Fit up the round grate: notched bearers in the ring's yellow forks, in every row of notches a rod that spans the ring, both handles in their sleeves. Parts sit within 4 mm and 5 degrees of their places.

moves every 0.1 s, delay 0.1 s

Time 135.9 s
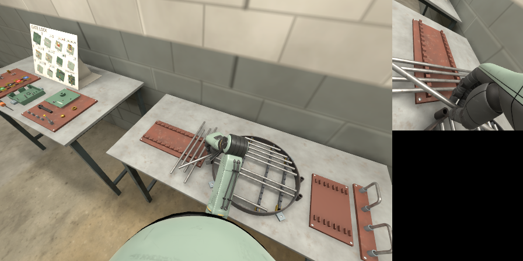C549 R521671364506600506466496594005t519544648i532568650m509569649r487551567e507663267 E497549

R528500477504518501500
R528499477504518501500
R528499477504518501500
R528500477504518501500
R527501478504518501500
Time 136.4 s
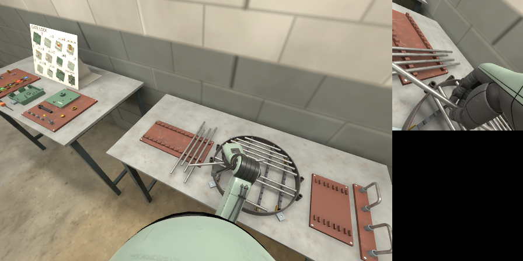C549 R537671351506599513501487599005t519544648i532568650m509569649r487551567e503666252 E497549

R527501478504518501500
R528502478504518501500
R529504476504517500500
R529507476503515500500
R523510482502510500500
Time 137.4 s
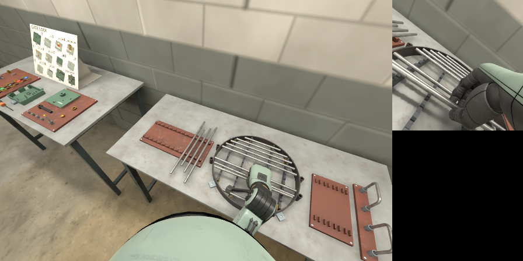C549 R561677333509598520544478587005t519544648i531568650m509569649r487551567e492666238 E497549

hold
hold
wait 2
R499500499500502500500
R499502499500504500500
R499504499
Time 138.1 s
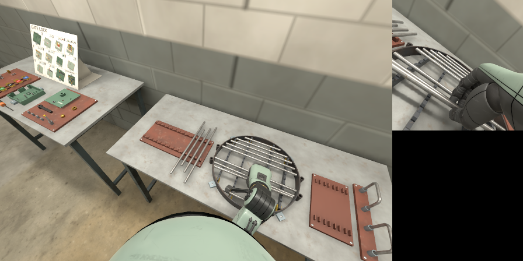C549 R560677333510598520545478587005t519544648i531568650m509569649r487551567e492666237 E497549

R499506499
R500507499
R500507500
R500505500
R500502500
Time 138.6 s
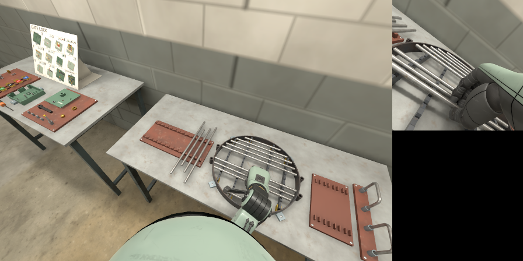C549 R560681333510598519547478586005t519544648i531568650m509569649r487551567e491666236 E497549

hold
R500500500
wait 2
Rt502513496i498494498m499494497
R500498500t501500500i500499500m500499500
Rt500499500i500501500m500501500
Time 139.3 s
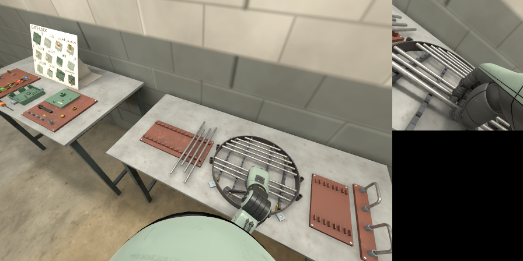C549 R560682333510598520547478586006t519544649i531568650m509569649r487551567e490666235 E497549

R499497500
R499491500t500500499i500501500m500501500
R498484501i500501500m500501500
R490478509499497500500t500497500i500503500m500503500r500500501
R480477517498493500500m500502500r500498506
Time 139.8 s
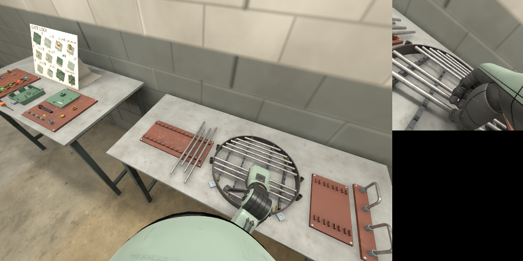C549 R560677333511597520547478585009t519542648i531570650m509571650r487551567e492666237 E497549

R474483521497488499500
R473490522496484499500r500499507
R474494522495483499500i499501500r500499507
R475496522495482499500
R475498522496482499500
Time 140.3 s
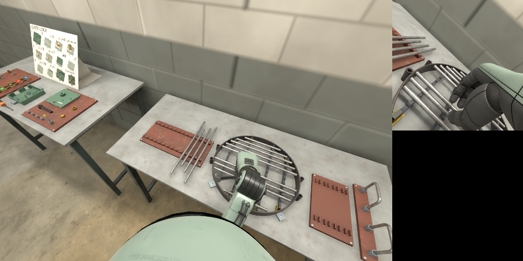C549 R546669344509598515525483595014t519539649i531573650m509573650r487549576e500666246 E497549

R474499522496482500500r500500502
R474499522496482500500
R474500522496482499500
R474500522496482499500
R474499521496482499500
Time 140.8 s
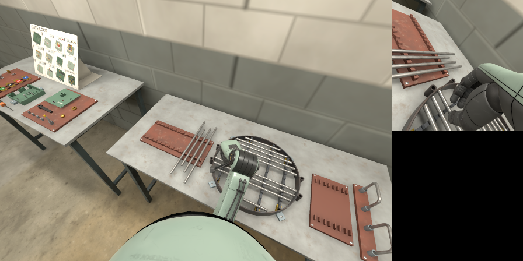C549 R532669356507599509490491599015t519539649i530573650m509573650r487548580e506665259 E497549

R474499521496482500500
R475500522496483500500
R474500522496483499500
R474500522496482499500
R474500521496482499500
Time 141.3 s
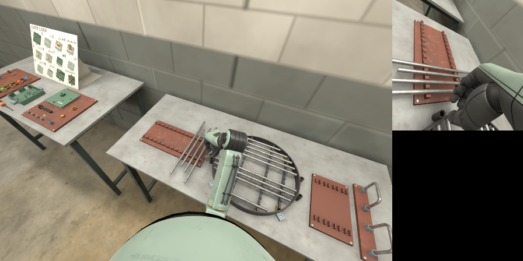C549 R517669368508600503457501590015t519539649i530573650m509573650r487548580e508661275 E497549

R474500521496483499500
R474500521496483500500
R474501521496483500500
R474503522496482499500
R474504522496482499500
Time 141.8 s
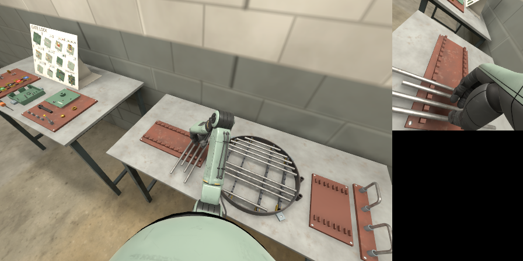C549 R502669379510600497429509570015t519539649i530573650m509573650r487548580e508654292 E497549

R473508522496484499500
R474512521497485499500
R481516515498490500500
R490517508500496500500
R498511502501499500500
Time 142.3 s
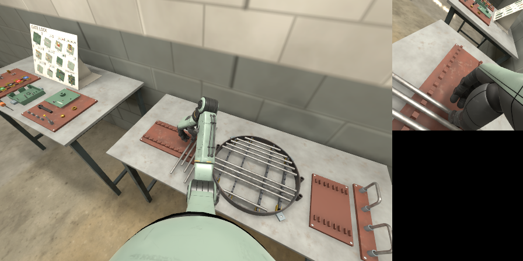C549 R489675390513599492412515546015t519539649i530573650m509573650r487548580e504645306 E497549

hold
hold
R500500500
R500501500
R501506499
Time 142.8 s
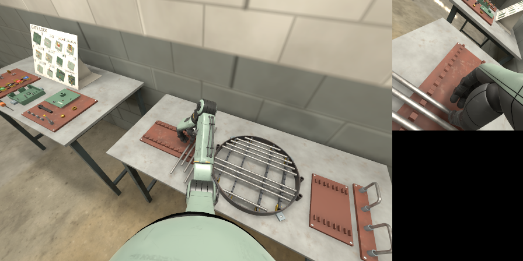C549 R488678391514599493412515545015t519539649i530573650m509573650r487548580e503646305 E497549

R503512498
R503512499
R501510499500499500500t501502500i500499500m500498500
R500507499t500505500i500496500m500495500
R500504500t500499500
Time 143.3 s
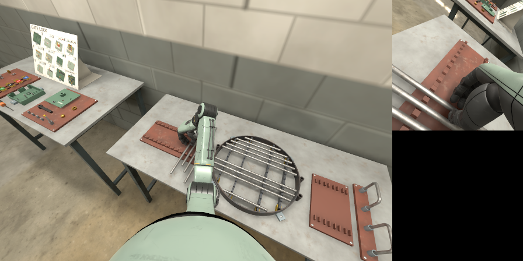C549 R489683390514599493412515545014t519540649i530573650m509572650r487548580e504647304 E497549

Rt500498500i500495500m500495500
R500501500i500495500m499500500
Rt501505499i500499499m499498499r500500499
Rt502515496i499496498m499494497r500500497
Rt503524492i498492496m499489495r500500496
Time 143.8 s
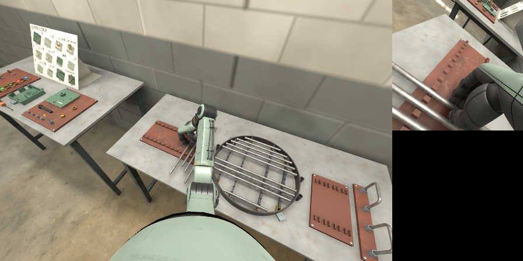C549 R489684391514599493412515544009t519540648i531568650m508569650r487548580e504647303 E497549

Rt503525491i498489496m499488494r500500496
R500496500i498488496m499487494r500500496
R501490500r500500497
R505480498500501500500r500500497
R512474494500503500500t502523491i498488495r500501497
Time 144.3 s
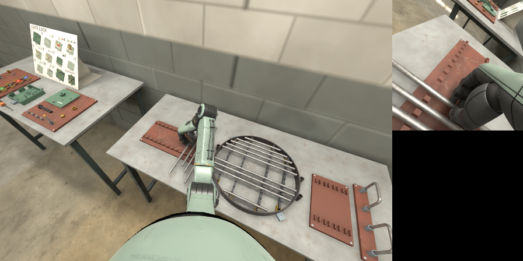C549 R489682390514599493412515544006t520544648i531569650m507568650r487548574e504647303 E497549

R522475490501508501500
R530482486501513501500r500501497
R533490484500517500500
R531494486501518500500r500501498
R529496486501518500500
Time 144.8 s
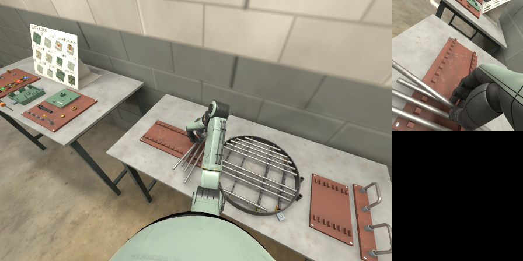C549 R502672384511599492422514561006t519543648i531569650m507569650r487549570e508650299 E497549

R529497486501518500500r500502499
R529498486501518500500
R530499486500518500500
R530499486500518500500
R529499486501518500500
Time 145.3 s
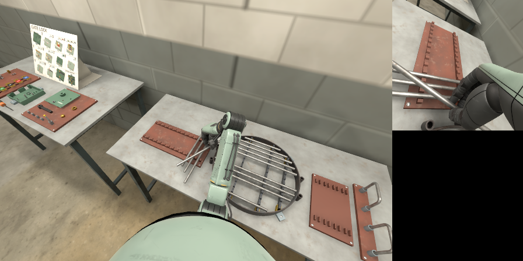C549 R519671376507599491448511584006t519543648i531569650m507568650r487551568e512655288 E497549

R529499486501518500500
R529498486501518500500
R530499486501518500500
R530499486501518500500
R529499486501518500500
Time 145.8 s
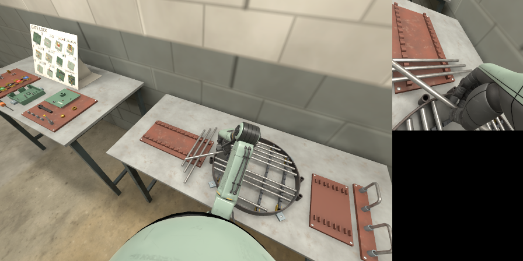C549 R535671369503600492480509598006t519543648i531569650m507569650r487551568e515658280 E497549

R529499486501518499500
R529500485501517499500
R529500486501517500500
R529501486501518500500
R530502486501518500500
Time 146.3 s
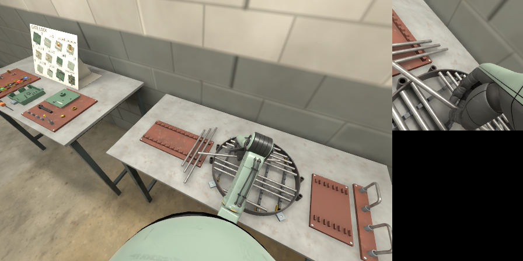C549 R552671361500600494515506599006t519543648i531569650m507569650r487551568e516661273 E497549

R531503485501518500500
R531505485500516500500t501523491r500500499
R525509488500510499500
R516512492500505499500
R507508496
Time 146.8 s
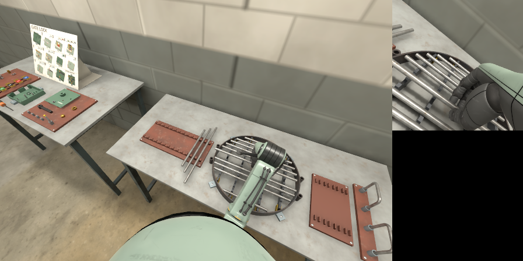C549 R568674353497600495543505590006t519543648i531569650m507568650r487551567e517662269 E497549

hold
R500498500
hold
hold
hold
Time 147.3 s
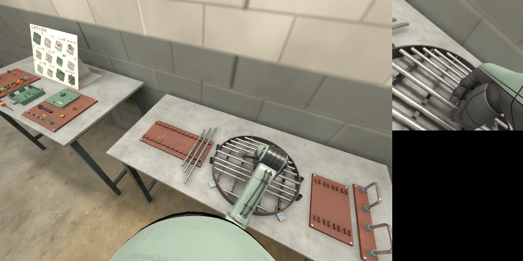C549 R570677352498600495545505589006t519543648i531569649m507569650r487551567e517662267 E497549

R500503499
R500507498500501500500
R500508499
R499507500
R499506500
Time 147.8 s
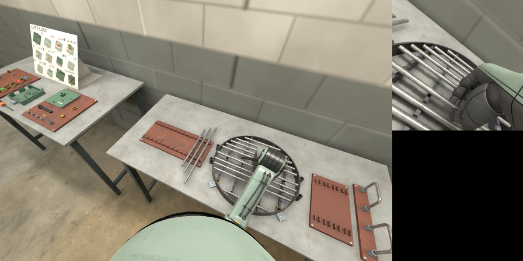C549 R570680352498600495546505589006t519543648i531569649m507569650r487551567e516662266 E497549

R500504499
R500501499
hold
hold
Rt500512496i499494498m500493497
R499498499t500499500i500499500m500499500
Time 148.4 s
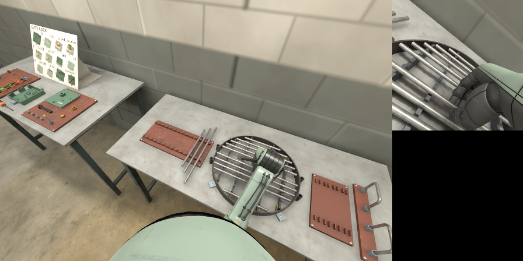C549 R570681352498600495546505589006t519544648i531569649m507569650r487551567e515663265 E497549

Ri500501500m500501500
R499497499t500499500
R499491499t500498500i500500499m500500499
R497483500i500500499m500500499
R489478505500497500500t500497500i500502500m500502499r500499501
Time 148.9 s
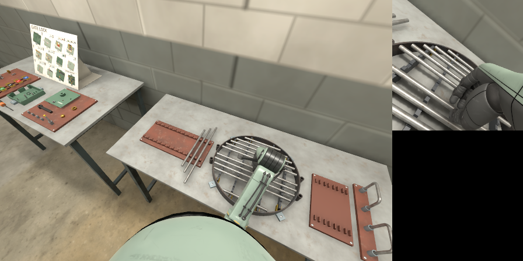C549 R570679352498600495546505589009t519542648i531570649m508571650r487551567e516663266 E497549

R479477510499493500500r500498506
R474483513499489500500m500502500r500499507
R472490514499485500500r500500508
R471494514498482500500i500501500r500499506
R472496514499482500500r500498505
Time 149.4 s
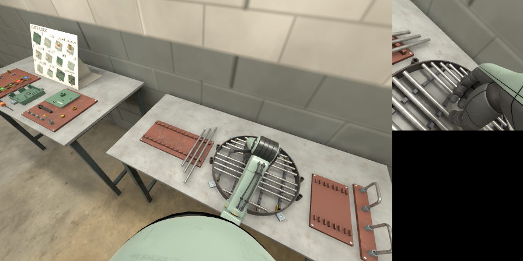C549 R557670358500600494527506596014t519540648i531572650m508573650r487550575e517661272 E497549

R473498513499483500500t501499501
R473499513499483500500
R473499513499482500500r500500501
R472499513499482501500
R472500513499483501500
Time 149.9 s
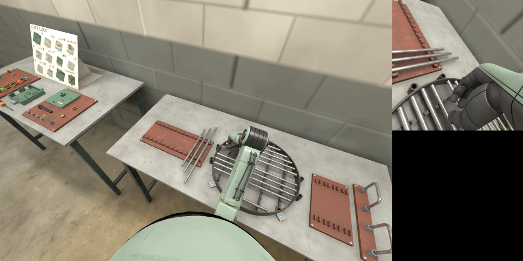C549 R542669365504600492493509599015t520539649i531573650m508573650r487548579e516659277 E497549

R473499513499483500500
R472500513499482500500
R472500514499483500500
R473500514499483500500
R473500513499482501500
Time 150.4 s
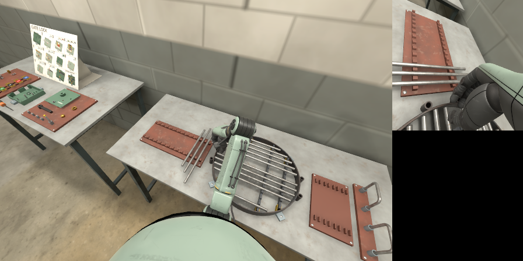C549 R526669373507599491460511591015t520539649i531573650m508573650r487548580e514656285 E497549

R473500513499483501500
R472500513499483500500
R472501513499483500500
R472502512499483500500
R473503512499483500500
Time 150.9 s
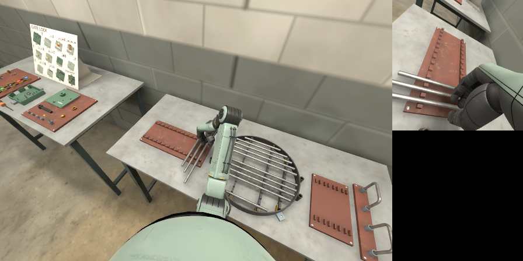C549 R511669380511599491432514572015t520539649i531573650m508573650r487548580e512652294 E497549

R473504513499482500500
R472508514499483500500
R472511513500485501500
R480515509500490501500
R491517504500495500500
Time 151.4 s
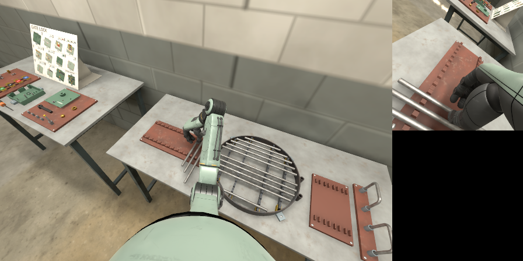C549 R496674387513599493413515547015t520539649i531573650m508573650r487548580e507647303 E497549

R497511501
hold
hold
hold
hold
R502507498
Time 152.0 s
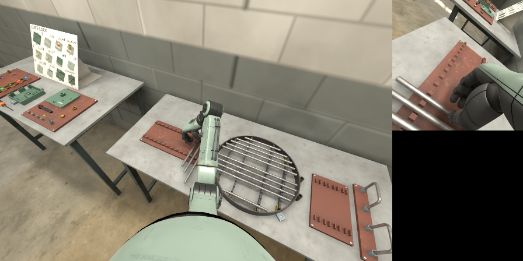C549 R494677388513599493412515545015t520539649i531573650m508573650r487548580e506647303 E497549

R504513497
R503513498
R501510500t500502500m500498500
R500507500t500505500i500496500m500495500
R500505500t500499500
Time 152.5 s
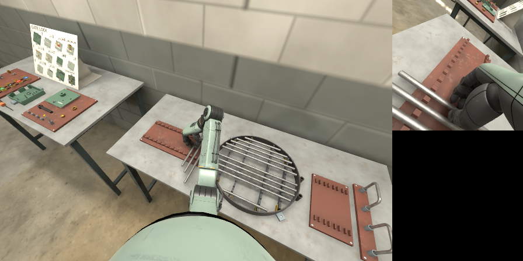C549 R495683387513599493412515545012t520541649i531573650m508572650r487548580e506648301 E497549

Ri500496500m500495500
Rt500502499i500501500m500499499
Rt501511497i499497499m500496498r500500498
Rt502521493i498493497m500492495r500500496
Rt502526491i498489496m499488494
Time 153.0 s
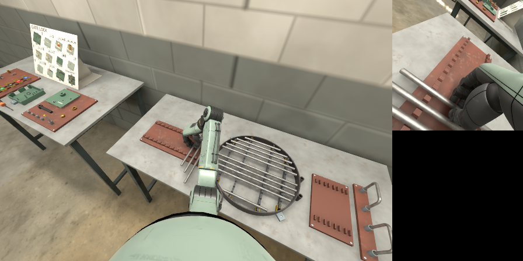C549 R495684387513599493412515545008t520543648i531570650m508570650r487548579e506649301 E497549

R500499500t502524491i498489496m499488494r500500496
R500495500r500500497
R500490499t502522491r500500497
R504480495r500501497
R509473490500502500500
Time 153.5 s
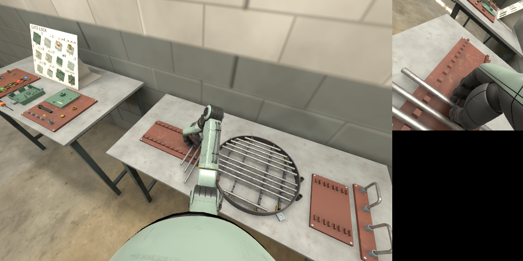C549 R496681386513599493412515545006t520545648i530570649m508569650r487548573e506648301 E497549

R516476482500508500500r500501497
R522484475501514501500
R524490474501517501500t502522492r500501497
R523494475500518500500
R522497476500518500500
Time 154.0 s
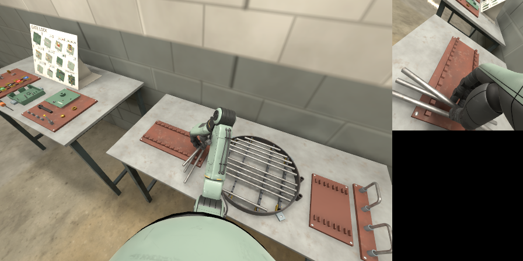C549 R506671375511599493424513564006t520545648i530570649m508569650r487550569e509653293 E497549

R521498476501518500500r499502499
R521499476501518500500
R522499476500518500500
R522499476500518500500
R521500476501518500500
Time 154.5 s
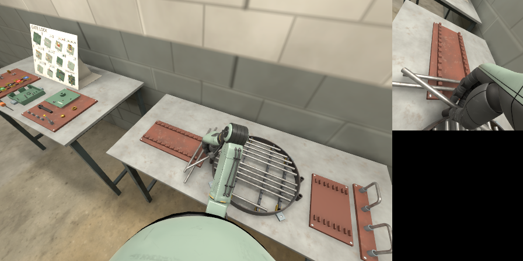C549 R518671362507599491451511586006t520545648i530570649m508569650r486552567e510660278 E497549

R521500476501517500500
R522499476500518500500
R521499476500518500500
R521500476501518500500
R521500476501518500500
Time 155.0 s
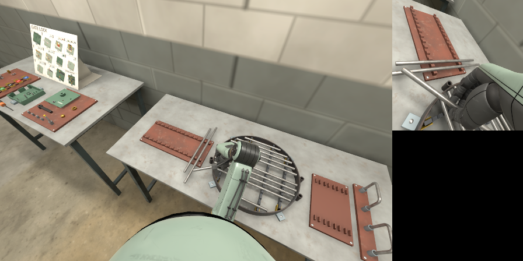C549 R530671348503600492484509598006t520545648i530570649m508569650r486552567e508664265 E497549

R522500476501518500500
R522500476500518500500
R521500476500518500500
R521501476501518499500
R522502475501517499500
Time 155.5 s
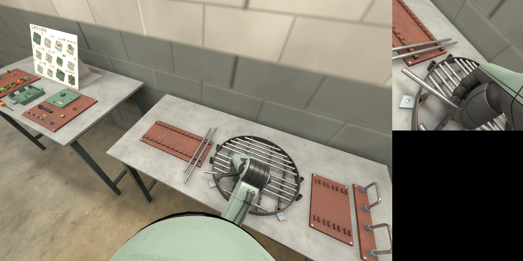C549 R542671334499600494519506598006t520545648i530570649m508569650r486552567e505666253 E497549

R522504474500517500500
R523506475500516500500
R518510480500511500500
R512512486500505500500
R505508493
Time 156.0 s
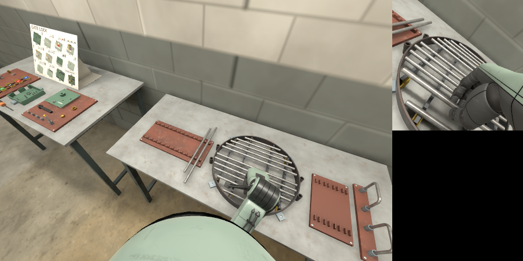C549 R553675322497600496544505589006t520545648i530570649m508569650r486552567e499667245 E497549

hold
R500500500
R500499501500500499500
R500499500
hold
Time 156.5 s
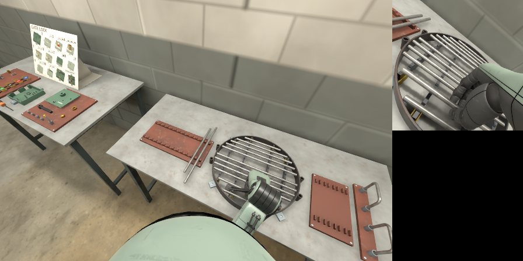C549 R554677321498600496545505589006t520545648i530570649m508569650r486552567e497666243 E497549

hold
R500500499500499501500
R500501498500498501500
R500504499
R499506500
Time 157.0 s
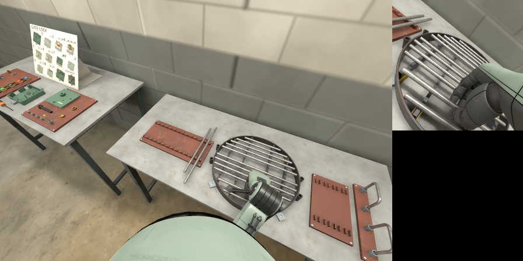C549 R554677320497600496543505590006t520545648i530570649m508569650r486552567e497667243 E497549

R500507500
R500508500
R500506499
R500503499
hold
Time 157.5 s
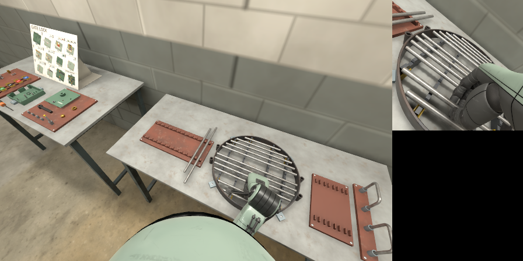C549 R554681320497600496543505590006t520545648i530570650m508570650r486552567e496666241 E497549

Rt501521492i498488495
hold
hold
hold
Rt500511496i499494498m500494497
R499498500t501500500i500499500m500499500
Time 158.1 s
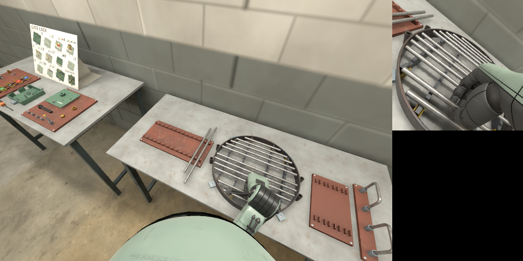C549 R554682320497600496543505590006t520545648i530570649m508570650r486552567e495666241 E497549

Rt500499500i500501500m500501500
R499497499t500499500
R499490499t500499500i500500499m500500499
R498482501500499500500t500498500i500500499m500500499
R491477511500496500500t500498500i500501500
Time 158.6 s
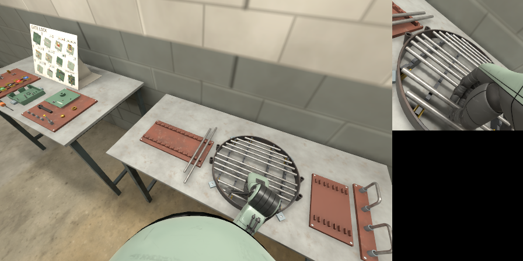C549 R554680320497600496543505590010t520543648i530573650m508572650r486552567e496666241 E497549

R483477521500492500500t500497500m500501500r500498505
R479483526499487500500i500500501r500499506
R479490527499483500500t500498500m500501500r501499506
R480495526499481500500r501499506
R480497525499481500500t500499501r500499505
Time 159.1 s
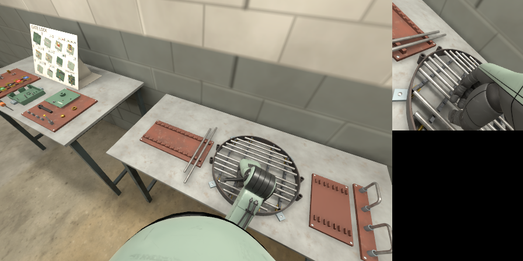C549 R546670331499600494525506597013t519540648i530573650m508573650r486551573e504666251 E497549

R479498525499481500500r500498505
R479499526499481500500i500501500
R479499525499482500500
R479499525499482500500
R479500525499481500500
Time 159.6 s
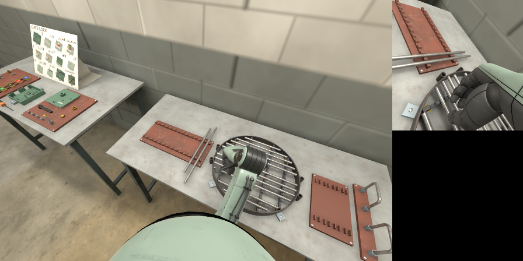C549 R534669345503600491489509599015t519539649i530573650m508573650r487548580e509664263 E497549

R479500525499481500500
R479500526500482501500
R480500526500482501500
R479500525499481500500
R479500525499481500500
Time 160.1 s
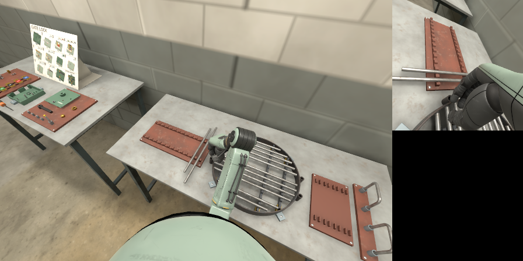C549 R522669359506599491455511588015t519539649i530573650m508573650r487548580e512660277 E497549

R479501525499482500500
R479502524500482500500
R479503524500482500500
R480504525499482500500
R479507526499482500500
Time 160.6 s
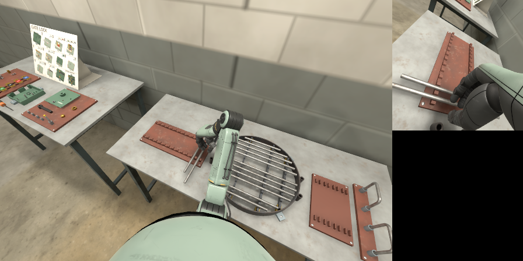C549 R510670373511599491426514566015t519539649i530573650m508573650r487548580e511654291 E497549

R479511525500483500500
R485516517500489500500
R493518509501495500500
R497511503501498500500
R500503500
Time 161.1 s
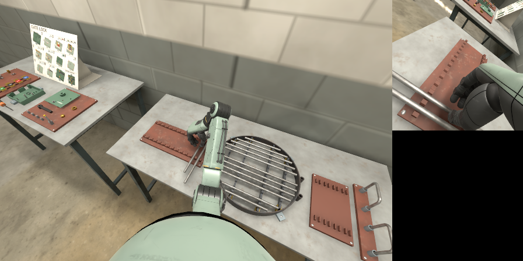C549 R502677384513599493412515545015t519539649i530574650m508573650r487548580e509648301 E497549

hold
hold
R500506499
R500512499
R500512499
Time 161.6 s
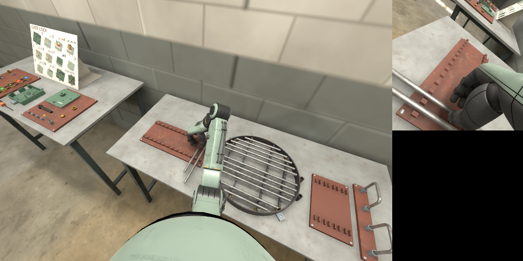C549 R502679384513599493412515545015t519539649i530574650m508573650r487548580e509649300 E497549

R500509500t500503500i500498500m500499500
R500506500t500506500i500495500m500496500
R500503500t500501500i500495500
Ri500494500m500496501
Rt501507498i500498499m500499499
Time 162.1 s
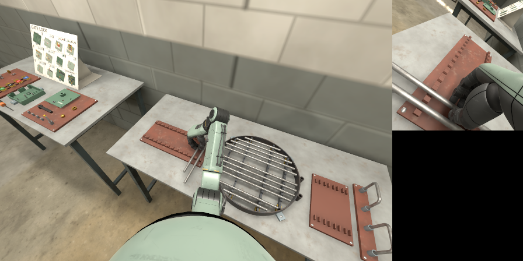C549 R501683384513599493412515545009t519542649i531570650m508571650r487548580e508650299 E497549

Rt502517494i499494497m500495497r500501497
Rt503527490i498491496m499492495r500500496
Rt503527490i498488496m499490495
Rt503525491m499489495r500500497
R500496500i498487495r500500497
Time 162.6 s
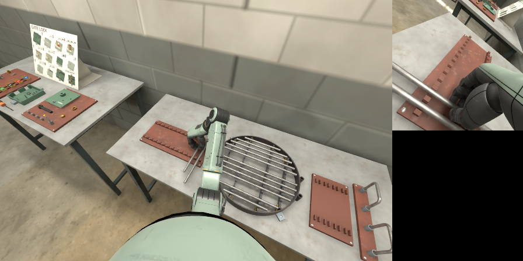C549 R501683384513599493412515545006t519545648i531570650m508570649r487548576e508650299 E497549

R501490499r500500497
R504481496r500501497
R509474491501502500500r500501497
R516476484502508501500
R521483478502514501500i497488495r500501497
